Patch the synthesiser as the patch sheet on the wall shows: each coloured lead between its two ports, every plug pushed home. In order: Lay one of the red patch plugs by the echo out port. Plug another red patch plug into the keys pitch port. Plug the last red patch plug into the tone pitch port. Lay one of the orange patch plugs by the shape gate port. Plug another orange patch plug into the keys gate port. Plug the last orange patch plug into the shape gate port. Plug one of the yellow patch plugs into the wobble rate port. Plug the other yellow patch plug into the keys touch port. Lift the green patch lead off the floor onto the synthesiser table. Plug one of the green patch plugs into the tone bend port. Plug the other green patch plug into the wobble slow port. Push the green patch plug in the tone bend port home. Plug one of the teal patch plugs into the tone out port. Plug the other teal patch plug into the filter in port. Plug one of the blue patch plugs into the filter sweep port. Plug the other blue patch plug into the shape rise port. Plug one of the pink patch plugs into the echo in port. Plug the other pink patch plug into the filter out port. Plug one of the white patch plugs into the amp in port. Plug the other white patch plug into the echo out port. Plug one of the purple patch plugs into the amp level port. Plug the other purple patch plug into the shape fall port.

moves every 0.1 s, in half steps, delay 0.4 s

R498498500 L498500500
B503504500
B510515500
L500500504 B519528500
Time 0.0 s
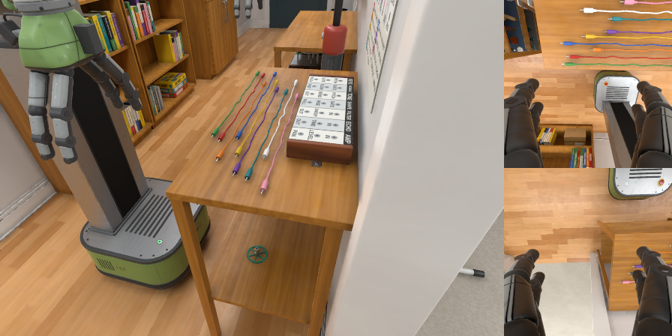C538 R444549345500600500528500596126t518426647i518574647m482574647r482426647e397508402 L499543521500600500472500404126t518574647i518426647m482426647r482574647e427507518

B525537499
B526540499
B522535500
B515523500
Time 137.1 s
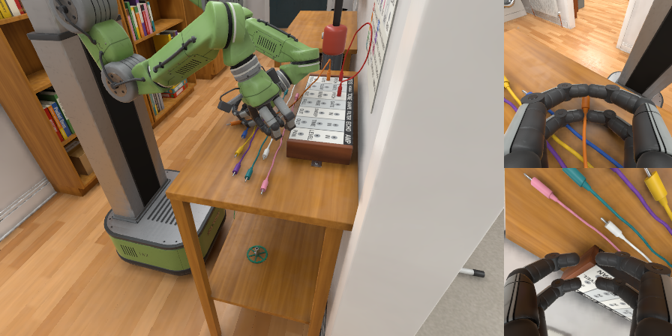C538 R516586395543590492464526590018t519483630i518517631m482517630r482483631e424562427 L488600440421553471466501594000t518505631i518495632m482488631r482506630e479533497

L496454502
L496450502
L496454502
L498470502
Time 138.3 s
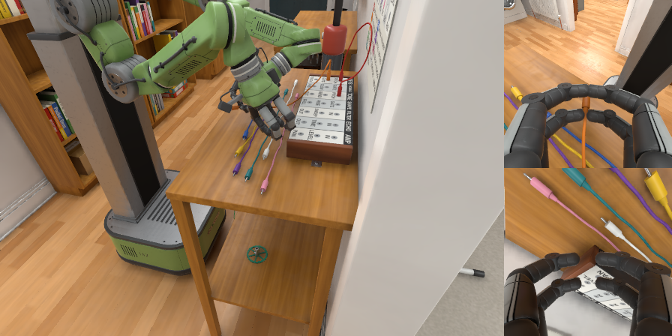C538 R516586395543590492464526590018t519483630i518517631m482517630r482483631e424562427 L487588440420553471466500594000t518504630i518495631m482488631r482506630e476529499

L498498504
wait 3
R500500502i500498499m500498499r500502499
R500500504t500503499i500495498m500495498r500505498
Rt500501500i500499500m500499500r500502500 L496492500501502494500
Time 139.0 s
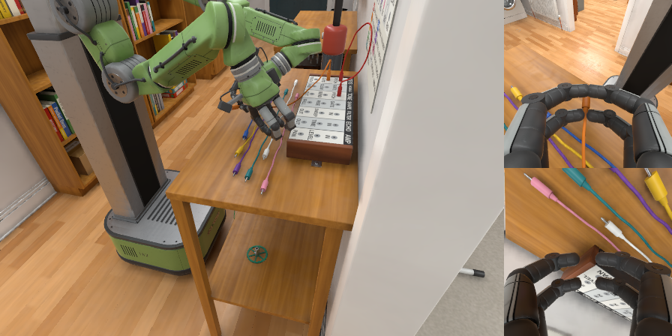C538 R516586395543590492464526590018t519483630i518517631m482517630r482483631e424562427 L487588440420553471466500594000t518504630i518495631m482488631r482506630e476529499

Rr500499501 L496484500502502486500
L494474501506504479500
L494470503508504477500
L494466503507506475500
L496466502507506473500
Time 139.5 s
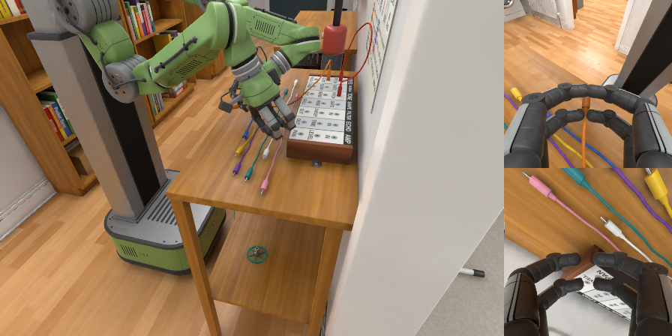C538 R516586395543590492464526590014t519485630i518514630m482514630r482486630e424562427 L487587440422556472467500594000t518504630i518495631m482488631r482506630e476529499

L496466500507506473500
L494468501509506473500
L496468500509506473500e474480499
Re498494500 L496468500507504473500e474472501
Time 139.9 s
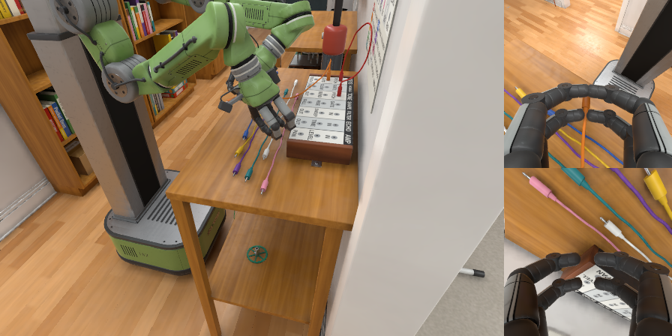C538 R516586395543590492464526590015t519484630i518515630m482515630r482484631e424562427 L487581441433570478470501595000t518504630i518495631m482488631r482506630e469527501

Re500500500 L496468500507506473500e474472501
L496470502509506473500e474480499
Re502500500 L496468502509506473500e476484499
L496468502507506473500
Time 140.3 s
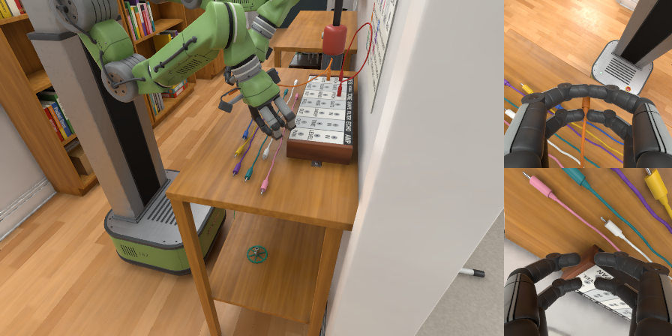C538 R516586395543590492464526590015t519484630i518515630m482515630r482484631e424562427 L487574441448584484474502596000t518504630i518495631m482488631r482506630e462525502

L498472502507506473500
L500474504507506473500
L507482505507508473500
L511492505505510471500
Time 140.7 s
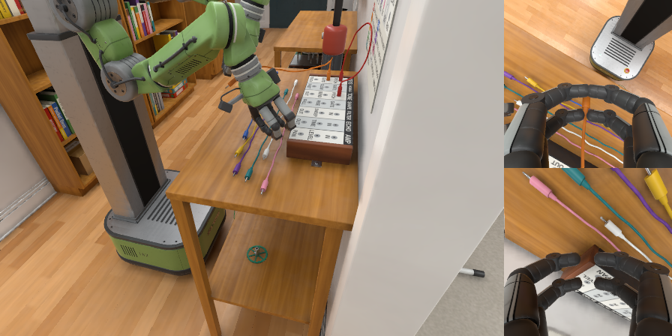C538 R516586395543590492464526590015t519484630i518515630m482515630r482484631e424561427 L487568441466594491478501598000t518504630i518495631m482488631r482506630e456520502

L517502508503512472500
L521506508503514474500
L521508510503514474500
L521508510503514472500e485528508
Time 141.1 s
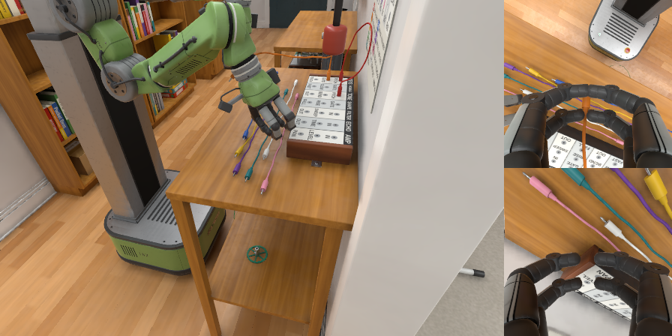C538 R516586395543590492464526590015t519484630i518515630m482515630r482484631e424561427 L488564442486599497483501599000t518504630i518495631m482488631r482506630e451520502

L527510509501514472500
L535510510499516472500
L548516515499516472500
L564518519497518472500
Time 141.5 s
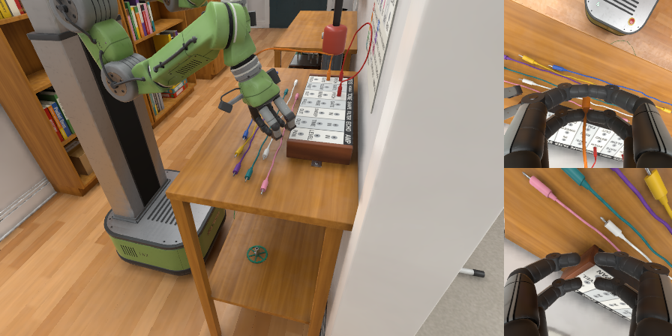C538 R516586395543590492464526590015t519484630i518515630m482515630r482484631e424561427 L494565443506600499494501600000t518504630i518495631m482488631r482506630e448526503

L581520521495520474500
L591522524495520474500
L595524522493520475500
L593522520493518477500
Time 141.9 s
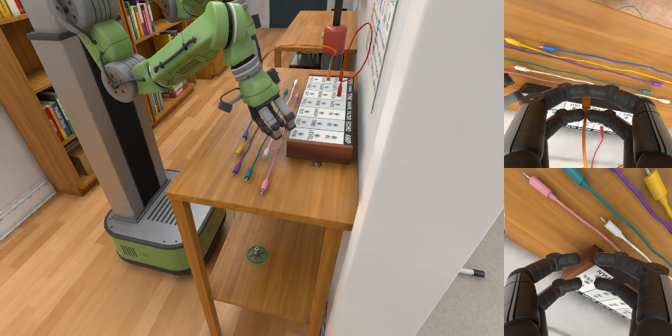C538 R516586395543590492464526590015t519484630i518515630m482515630r482484631e424562427 L504568445526596497506501600000t518504630i518495631m482488631r482506630e445534506

L588518513496514480500
L581514501496510486500
L574510492
L567506487498502496500
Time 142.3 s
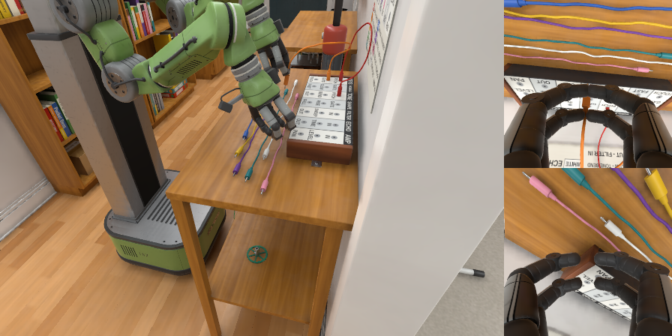C538 R516586395543590492464526590015t519484630i518515630m482515630r482484631e424562427 L524573449542590489521503598000t518504630i518495631m482489632r482505630e448542509

L565506485
L561506483
L553508486
L541512489
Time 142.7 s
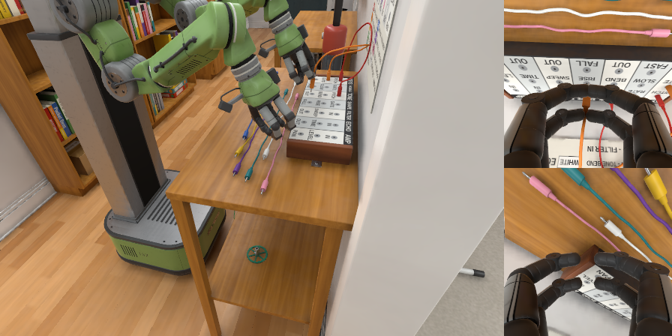C538 R516586395543590492464526590015t519484630i518515630m482515630r482484631e424562427 L541576449548587485527502596000t518504630i518495631m482489632r482505630e454544508

L527514493
L516512496
hold
L500500502
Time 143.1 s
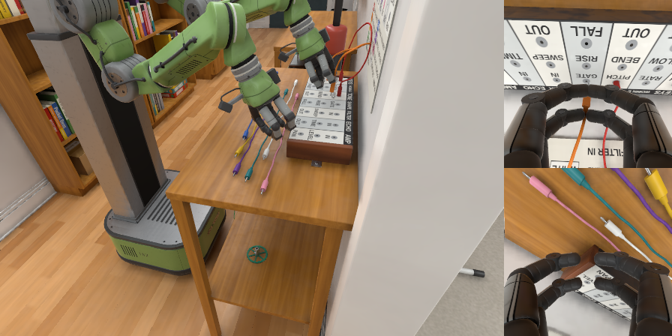C538 R516586395543590492464526590015t519484630i518515630m482515630r482484631e424562427 L554579445548586484528502596000t518504630i518495631m482488632r482505630e464539503

hold
hold
L500500500494498497500
L500502498489498495500
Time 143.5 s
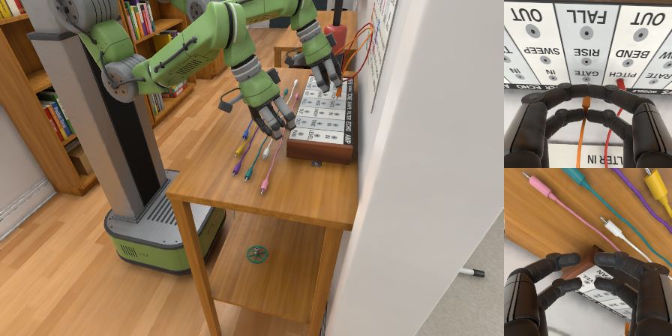C538 R516586395543590492464526590015t519484630i518515630m482515630r482484631e424562427 L557581444548586484528502596000t518504630i518495631m482488632r482505630e467538501

L498504500489500495500
L498504500491500495500
L500504500
L498508500
L498510500
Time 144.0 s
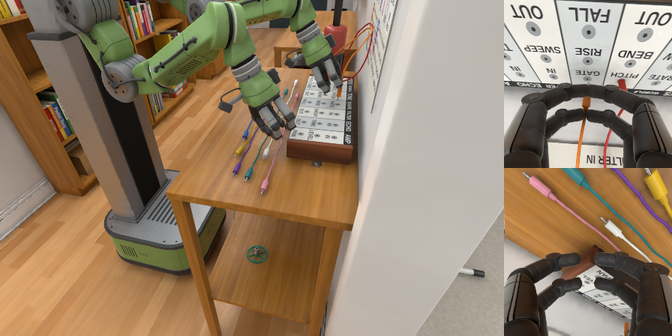C538 R516586395543590492464526590015t519484630i518515630m482515630r482484631e424562427 L558581444550585481527506596000t518504630i518495631m482488632r482505630e466540502

L498510500
L498508502
L498508502
L498508502
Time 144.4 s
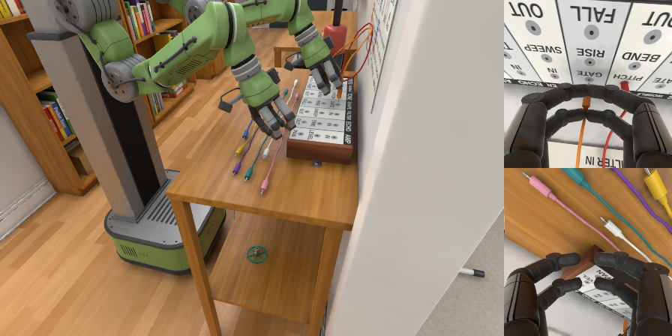C538 R516586395543590492464526590015t519484630i518515630m482515630r482484631e424562427 L558583443552583478527508596000t518504630i518495631m482488632r482505630e464541504

L498510502
hold
hold
hold
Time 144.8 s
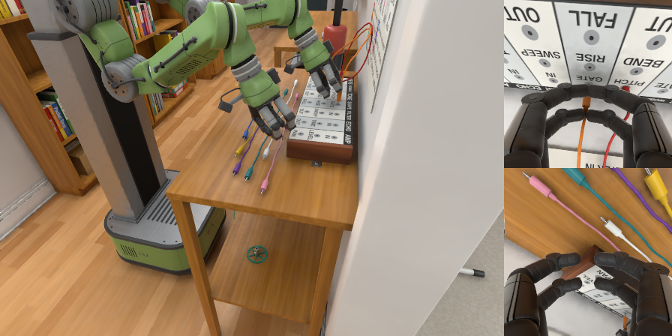C538 R516586395543590492464526590015t519484630i518515630m482515630r482484631e424562427 L558585443552583478527509596000t518504630i518495631m482488632r482505630e464542504

L498514502
L498522502
L498524502
L494530505r500474478
L494534505r500474479
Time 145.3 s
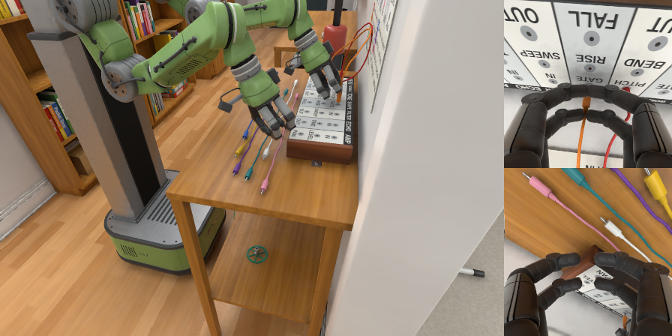C538 R516586395543590492464526590015t519484630i518515630m482515630r482484631e424562427 L558585443552582478527509596000t518504630i518495631m482488632r482505630e464542504

L495536507r500474480
L493536507
L493534507
L495524507
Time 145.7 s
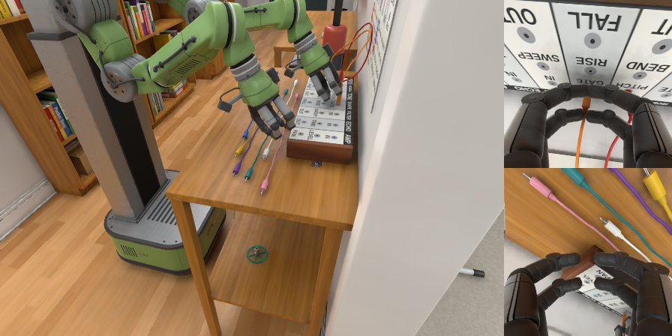C538 R516586395543590492464526590015t519484630i518515630m482515630r482484631e424562427 L558587443553582477527509596000t518504630i518495631m482488632r482505629e464543504

L497516506r500475482
L499510506
L498506504r500475481
L496506504
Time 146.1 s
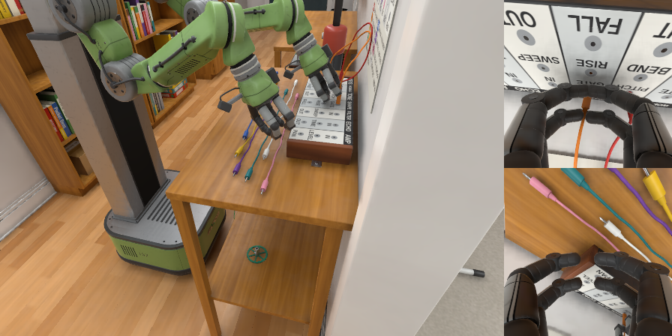C538 R516586395543590492464526590015t519484630i518515630m482515630r482484631e424562427 L558587443554581477527510596000t518504630i518495631m482487631r482505628e464543504

hold
hold
L496514502
L494522503
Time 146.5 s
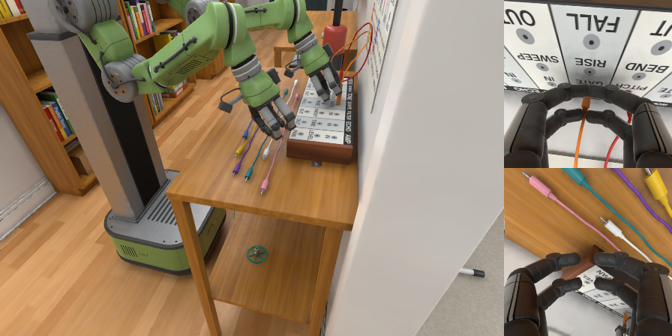C538 R516586395543590492464526590015t519484630i518515630m482515630r482484631e424562427 L558587443553582477527509596000t518504630i518495631m482487632r482505628e464543504

L492530505
L491536507
L493538509
L497536510
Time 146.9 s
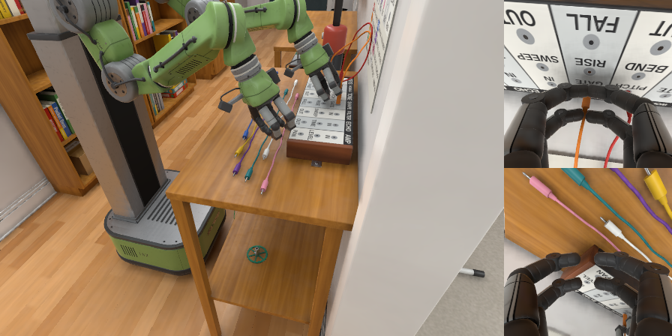C538 R516586395543590492464526590015t519484630i518515630m482515630r482484631e424562427 L558587443553582478527509596000t518504630i518495631m482487632r482505628e464542504

L501536510
L501534508
L500526502
L500526500
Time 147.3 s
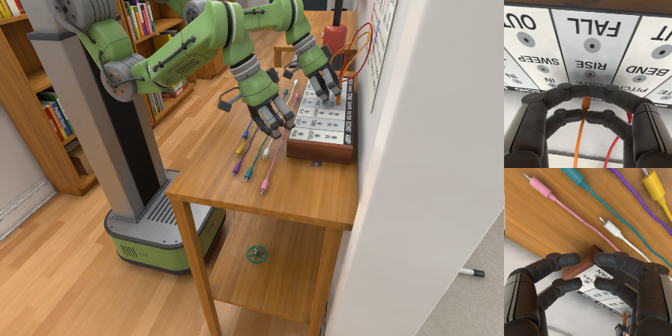C538 R515586395543590492464526590015t519484630i518515630m482515630r482484631e424562427 L558587443554581476527510596000t518504630i518495631m482487631r482505627e463543504

L498526498
L496526498
L492526499
L490526501
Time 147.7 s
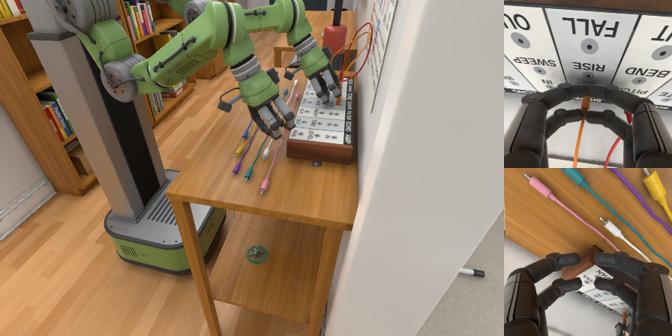C538 R516586395543590492464526590015t519484630i518515630m482515630r482484631e424562427 L558588443553581477527509596000t518504630i518495631m482487631r482505628e464543504

L490526505
L491524507
L493516507
L496506504
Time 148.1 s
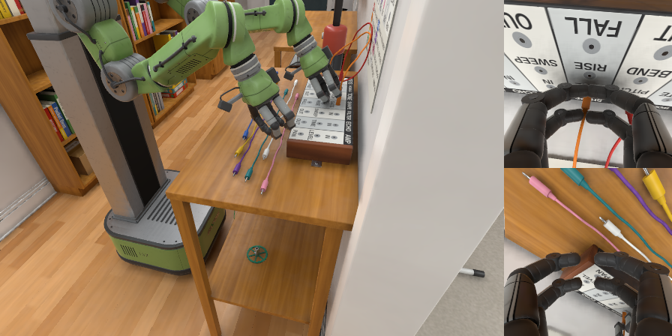C538 R516586396543590492464526590015t519484630i518515630m482515630r482484631e424562427 L558588443553581477527510596000t518504630i518495631m482487631r482505627e464543504

L498500504
L500496502
hold
hold
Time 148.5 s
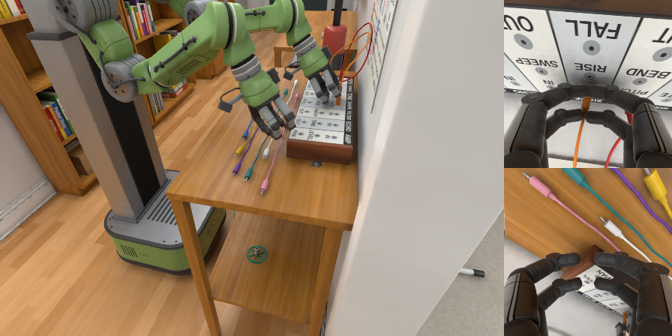C538 R516586395543590492464526590015t519484630i518515630m482515630r482484631e424562427 L558588443553582477527509596000t518504630i518495631m482487631r482505628e463543504

Lm500530475r500474479
L498498502
Lt500482485r500475479
Lt500488489i500521483m500524482r500482486
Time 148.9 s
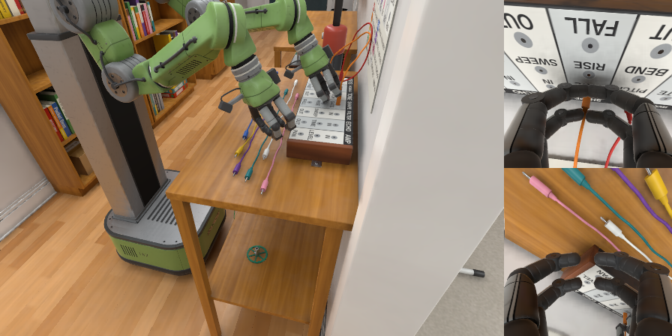C538 R516586395543590492464526590015t519484630i518515630m482515630r482484631e424562427 L558588443552583478527509596000t518504630i518495631m482488632r482505629e464543504

Lt500501497i500504494m500509493r500497497
Lt500510501i500490499m500498498r500509501
Lt500510501i500489500m500496498r500512501
Lm500494500r500512502
Lr500506501
Lm500499501r500501501
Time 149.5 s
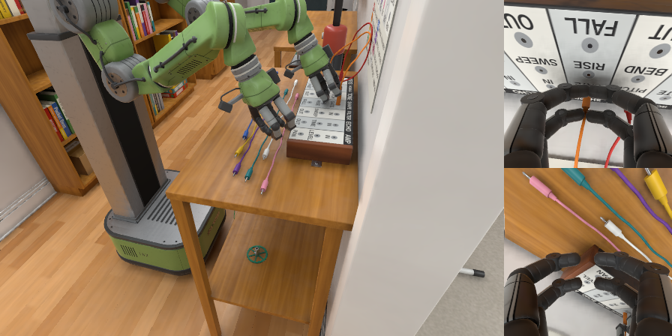C538 R516586395543590492464526590015t519484630i518515630m482515630r482484631e424562427 L558588443552583478527508596000t518506629i518495630m482489631r482506629e464542504

L496498502i500499500r500499500
L492490503
R496498502498500502500 L484482504
R490498505493496511500 L471476509
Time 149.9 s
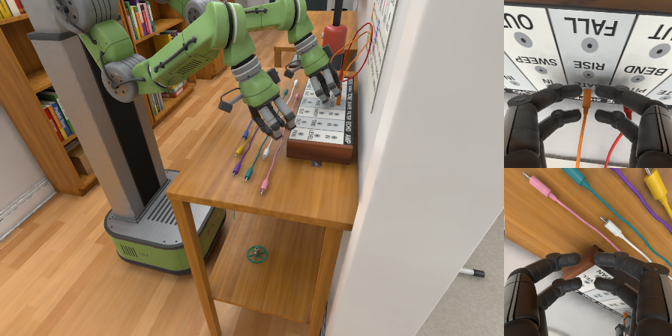C538 R516586395543590492464526590015t519484630i518515630m482515630r482484631e424562427 L558588443552583478527508596014t518515631i518485630m482484630r482517631e464542504

R483496506484492520500 L455474515
R475494511477488531500 L436474519
R471494513472484537500 L420476525500502500500
R469494513470482541500 L417480535504506504500
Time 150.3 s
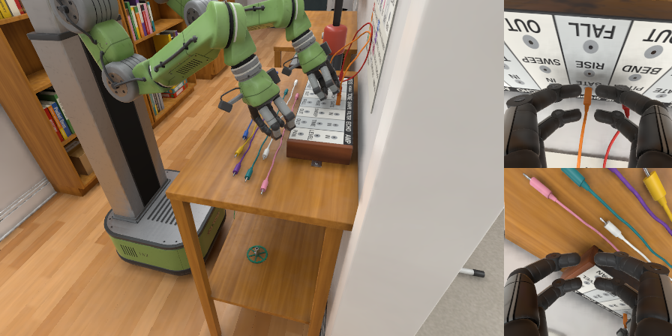C538 R515586395541591491463526589015t519484630i518515630m482515630r482484631e424562427 L556585444552583478527509596015t518516631i518484630m482484631r482516631e463543505

R469494513469484546500 L422486545511514505500
R469494515469484546500e523490512 L438492557519528510500e471510531
R471494515469482544500 L457498569528538515500
R475496515472484539500 L475500569530542515500
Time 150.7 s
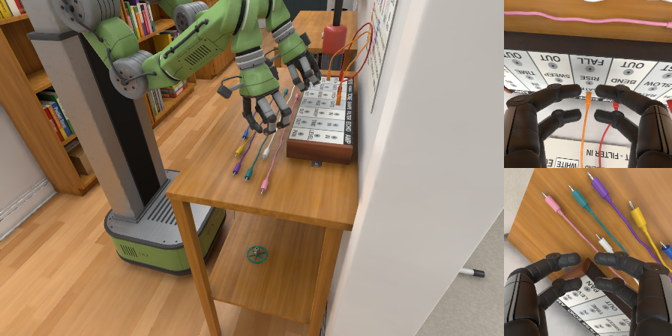C538 R510585397522595478448531580015t519484630i518515630m482515630r482484631e429560429 L541580448552583477528508596015t518516631i518484630m482484631r482516631e453546510

R479496512478488535500 L485504564530542515500
R477498511479488532500 L489504562532542515500
R473496513474486535500 L488502572536548518500
R471496515470484539500 L487502582540556520500
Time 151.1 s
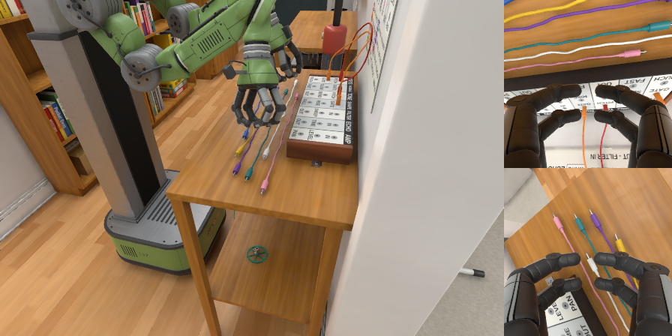C538 R503584399496590457429527565015t519484630i518515630m482515630r482484631e434558433 L529579461541589481548497587015t518516631i518484630m482484631r482516631e446548518

R472494517470484541500 L487504588542560520500
R474496517470484541500 L489504588545560521500
R477498515476486535500 L489502584545560521500
R483500510481490526500 L491502581544560519500
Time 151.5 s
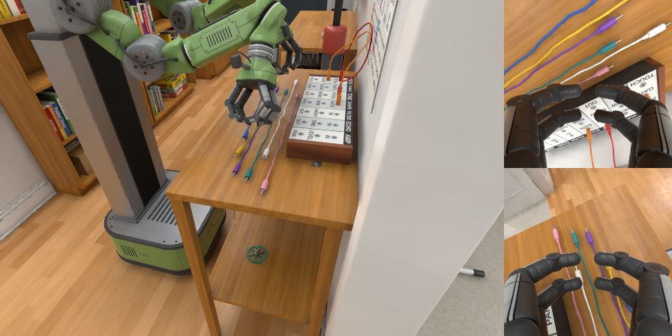C538 R497583401479577441417518553015t519484630i518515630m482515630r482484631e436553437 L526580476525596492576485563015t518516631i518484630m482484631r482516631e448546519

R489498505489496513500 L490504578544558519500
R494498503496498504500 L490504574542554520500
L491502561536546516500
L491502547527536511500
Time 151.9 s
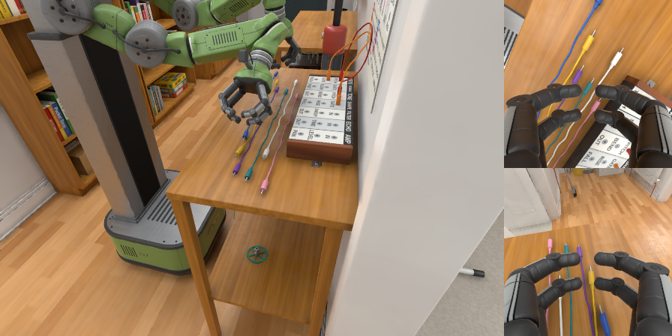C538 R492582404467556424409503541015t519484630i518515630m482515630r482484631e436546442 L524581495513598515597485518015t518516631i518484630m482484631r482516631e451543520

L495502527515520506500
L497500508506508503500
hold
hold
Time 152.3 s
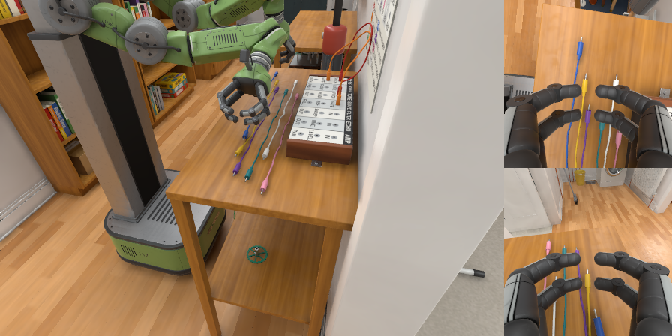C538 R491582404466552422408500540015t519484630i518515630m482515630r482484631e436544443 L522581510511592537598497478015t518516631i518484630m482484631r482516631e450545521

hold
hold
hold
hold
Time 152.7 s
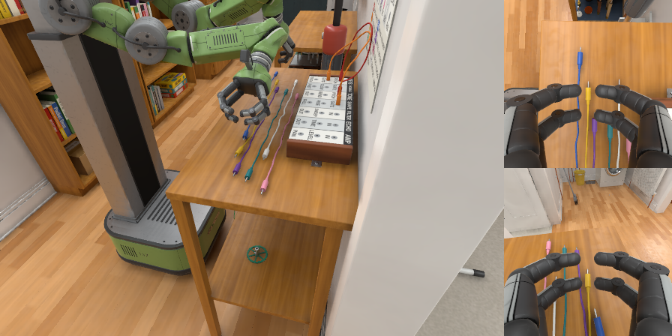C538 R491582404466553422408500540015t519484630i518515630m482515630r482484631e436544443 L522582512511591541596501472015t518516631i518484630m482484631r482516631e449547521

hold
R496518498e500504498
R494538497502498500500e496512498
R494550497
R494552497502498500500
R496544498
R498534500
R498524500
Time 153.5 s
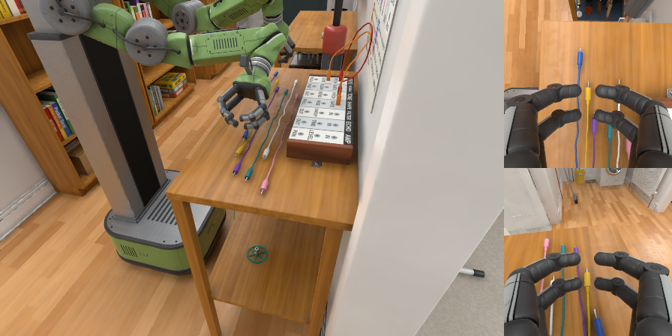C538 R491586404467553422408500539015t519484630i518515630m482515630r482484631e436545443 L522582512511591541596501472015t518516631i518484630m482484631r482516631e449547521

R496514500
R492508503
R487504505
R485502506
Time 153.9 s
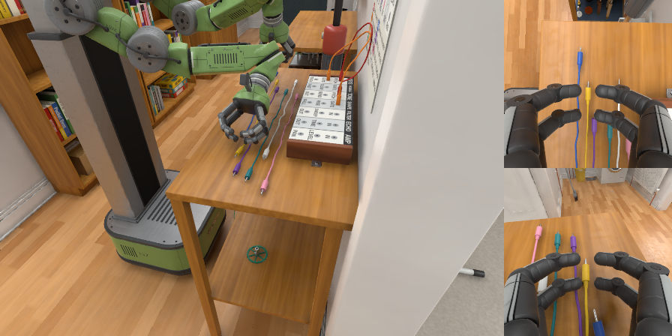C538 R490596403467553422408499539015t519484630i518515630m482515630r482484631e436550443 L522582512511591541596501472015t518516631i518484630m482484631r482516631e449547521

R483502506
R483502506
R485502506
R490504503
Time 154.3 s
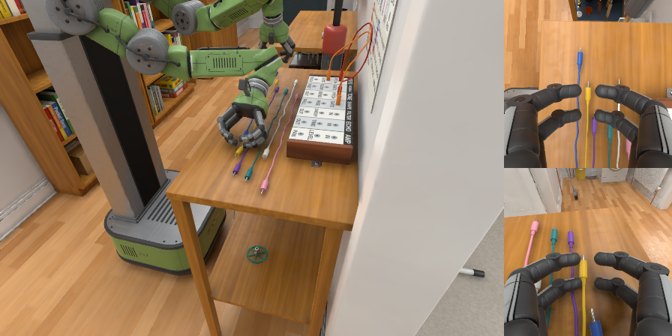C538 R489598404467554422408500539015t519484630i518515630m482515630r482484631e434551443 L522582512511591541596501472015t518516631i518484630m482484631r482516631e449547521

R494508501
hold
hold
hold
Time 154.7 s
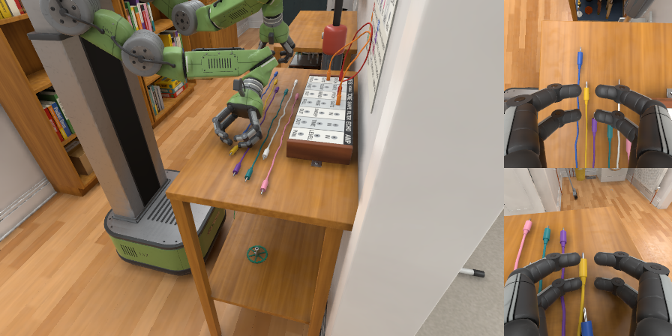C538 R486599405467554422408500538015t519484630i518515630m482515630r482484631e431552443 L522582512511591541596501472015t518516631i518484630m482484631r482516631e449547521

hold
hold
Rr500501500
Rt500505500i500495500m500495500r500505500
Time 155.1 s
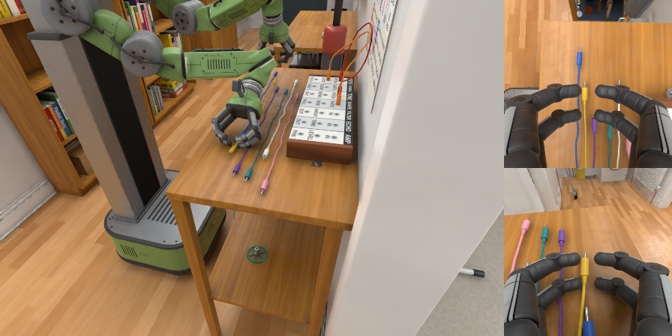C538 R486599405468554422408500539015t519484630i518515630m482515630r482484631e431552443 L522582512511591541596501472015t518516631i518484630m482484631r482516631e449547521

hold
Rr500505500
Rt500503500i500495500m500495500r500506499
Rt500503500i500495500m500495500
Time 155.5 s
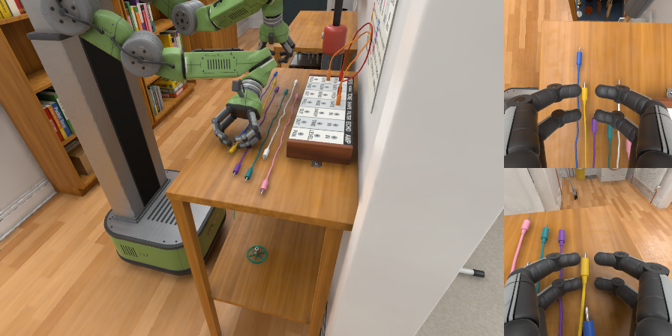C538 R486600405468554422408500539015t519484630i518515630m482515630r482484631e431552443 L522582512511591541596501472015t518516631i518484630m482484631r482516631e449547521

Rt500503500i500495500m500495500r500506499
Rt500504500i500495500m500495500r500505500
Rt500504500i500495500m500501500r500501500
Rt500504500i500495500m500501500
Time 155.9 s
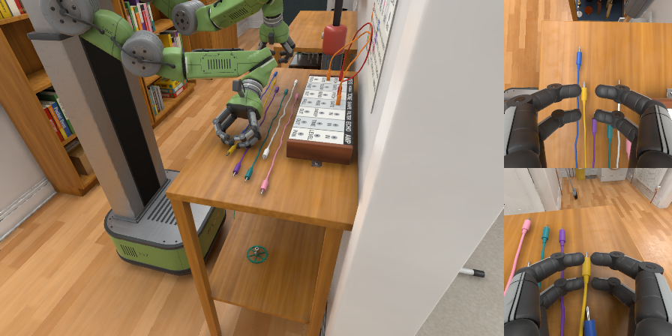C538 R486599405468554422408500539005t519489630i518510630m482510630r482487631e431552443 L522582512511591541596501472015t518516631i518484630m482484631r482516631e449547521

Rt500505499i500494499r500500499
Rt500505499
Rt500506499
Rt500502498i500496497m500499499r500501499
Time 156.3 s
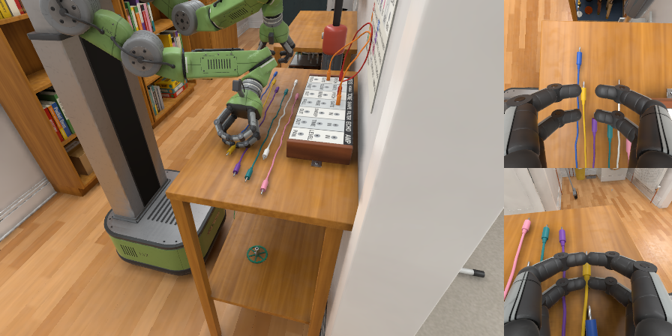C538 R486599405468554422408500539000t519493631i518506631m482507631r482489631e431552443 L522582512511591541596501472015t518516631i518484630m482484631r482516631e449547521

Rt500507494i500487492m500491495r500510495
Rt500514488i500478482m500481487r500519488
Rt500520483i500470473m500474479r500527479
R496498500i500470472m500473477r500528478
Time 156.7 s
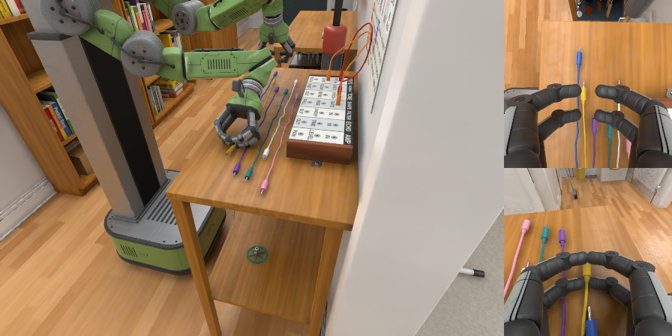C538 R486599405468554422408500539000t519494633i518506633m482508631r482488631e431552443 L522582512511591541596501472015t518516631i518484630m482484631r482516631e449547521

R496490500i500470473
R498484500504498500500t499519484i500470474m500473478
R500478502510498497500
R498478504517500494500
